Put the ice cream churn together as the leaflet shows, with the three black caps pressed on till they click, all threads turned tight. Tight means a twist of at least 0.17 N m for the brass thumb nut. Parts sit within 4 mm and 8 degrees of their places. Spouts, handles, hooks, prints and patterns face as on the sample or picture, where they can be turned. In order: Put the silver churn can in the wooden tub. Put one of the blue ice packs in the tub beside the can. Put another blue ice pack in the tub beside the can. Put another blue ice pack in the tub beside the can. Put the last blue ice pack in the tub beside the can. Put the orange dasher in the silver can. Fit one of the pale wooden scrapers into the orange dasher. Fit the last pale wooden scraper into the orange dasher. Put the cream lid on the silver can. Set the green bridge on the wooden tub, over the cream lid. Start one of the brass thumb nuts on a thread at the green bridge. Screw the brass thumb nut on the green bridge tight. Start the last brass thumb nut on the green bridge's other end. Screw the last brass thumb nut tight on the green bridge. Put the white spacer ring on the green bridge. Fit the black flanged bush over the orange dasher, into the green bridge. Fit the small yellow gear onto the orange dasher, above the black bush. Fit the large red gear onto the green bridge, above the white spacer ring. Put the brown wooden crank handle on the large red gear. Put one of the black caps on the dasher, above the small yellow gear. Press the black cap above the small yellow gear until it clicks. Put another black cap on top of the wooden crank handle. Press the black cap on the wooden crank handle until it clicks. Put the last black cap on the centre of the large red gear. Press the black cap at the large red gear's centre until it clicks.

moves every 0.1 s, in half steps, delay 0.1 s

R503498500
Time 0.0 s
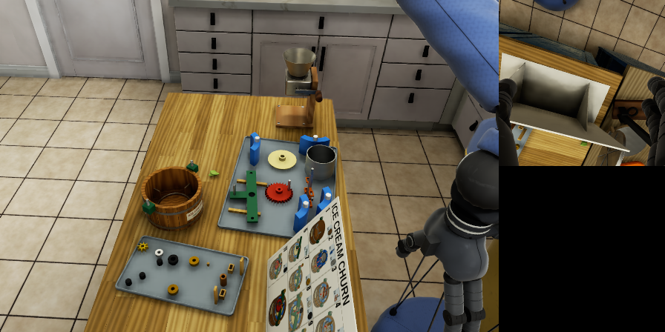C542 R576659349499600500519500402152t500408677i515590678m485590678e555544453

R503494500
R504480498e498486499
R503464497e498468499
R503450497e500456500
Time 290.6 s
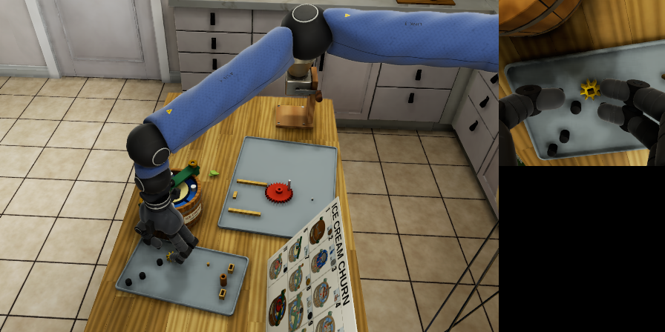C542 R451728423500600500589500455036t500470659i515528660m485529660e536605479

hold
R501496496
hold
hold
hold
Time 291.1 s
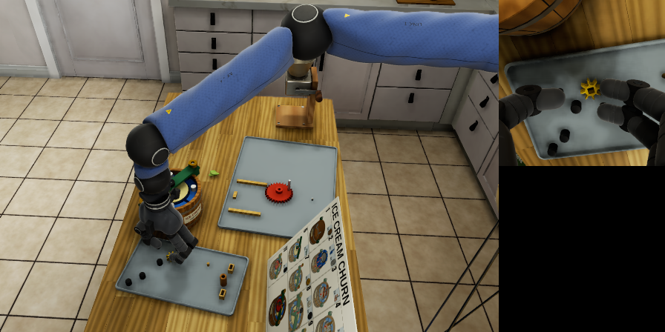C542 R450728423500600500589500455036t500470659i515528660m485529660e536605478

R511506493500504500500
R519516490500508500500
R516518490
R507516495
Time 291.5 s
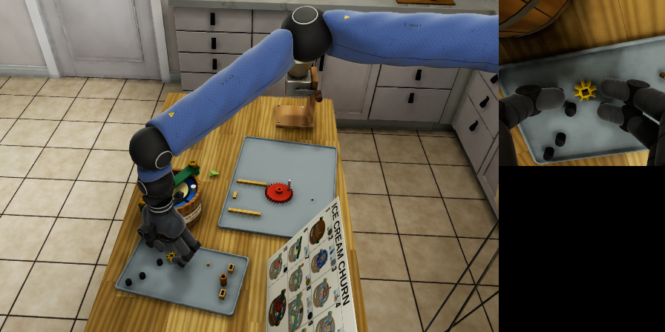C542 R452731422500600500588500452036t500470659i515528660m485529660e536607479

R503514497
R504512498
hold
R501498498
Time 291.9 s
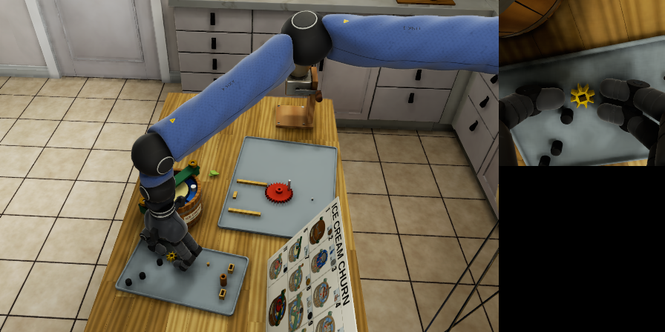C542 R453734421501600500588500452036t500470659i515528660m485529660e536609479

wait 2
Rt500504500i500496500m500496500
Ri500495500m500495500
Rt500504500i500495500m500495500
Rt500503500i500495500m500495500
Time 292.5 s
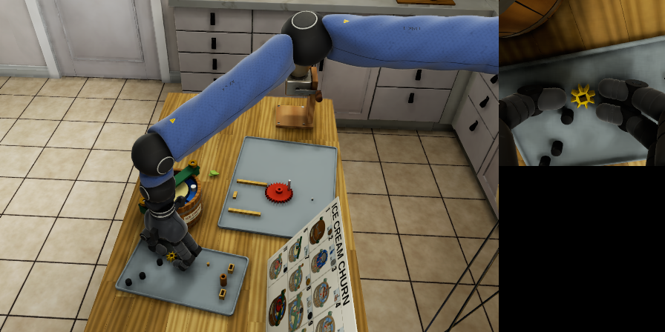C542 R453734421501600500588500452031t500473659i515526660m485526660e536609479

Rt500503500i500495500m500495500
Rt500503500i500495500m500495500
Rt500503500i500495500m500495500
Rt500504500i500495500m500495500
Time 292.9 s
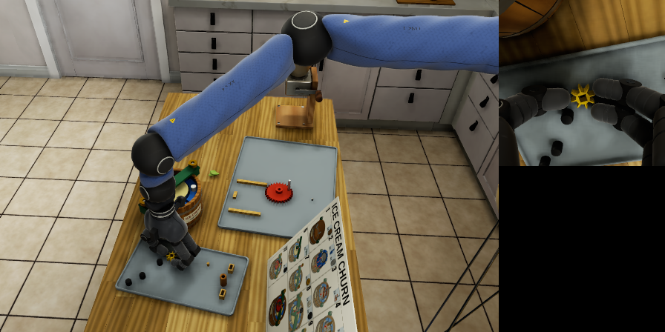C542 R453734421501600500588500452022t500476659i515520660m485521660e536609479

Rt500504500i500495500m500495500
Rt500501500i500495500m500495500
Rt500499500i500499500m500495500
Rt500502498i500499499m500499499
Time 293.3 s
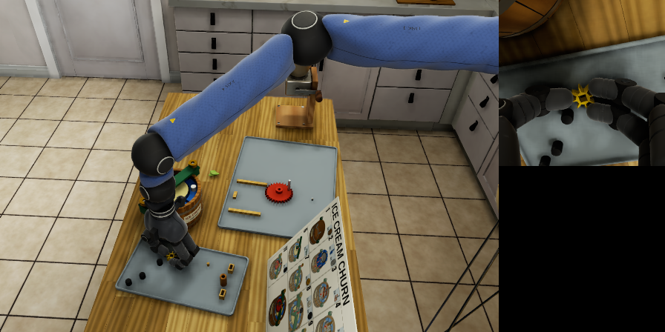C542 R453734421501600500588500452015t500479660i515516661m485516661e536609479

Rt500505497i500498498m500498498
Rt500508496i500496497m500497497
R503496497
R504480498i500495498m500495498
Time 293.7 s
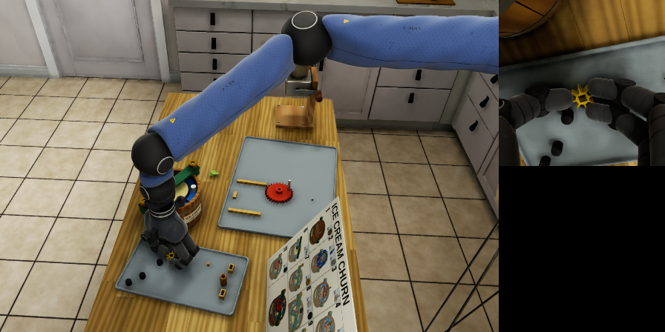C542 R453734421501600500588500452013t500479658i515515660m485515660e536609479

R506458502502496501500
R512430513502480501500
R524412528500460500500e507412535
R525400555498440499500e517390545
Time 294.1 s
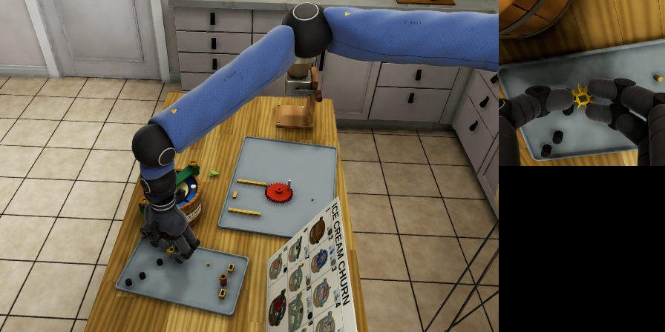C542 R454726423500600501590501457013t500480658i515515660m485515660e537604482

R521398580498428499500e528396557
R507404597498420499500
R491414604500420500500
R479428600500432500500
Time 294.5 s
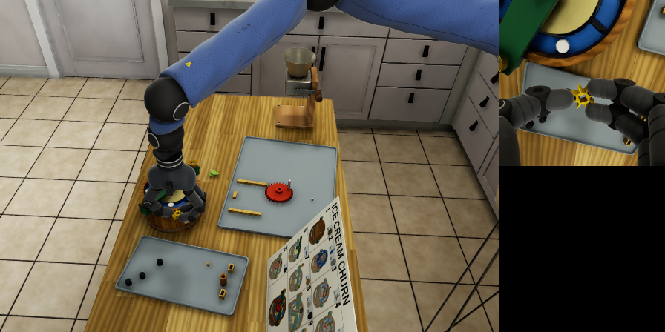C542 R457706438499600500600501505013t500480658i515515660m485515660e543581495

R475448589501448498500e514472517
R483478561501470498500e505502509
R493500536501488498500e500512503
R498508514
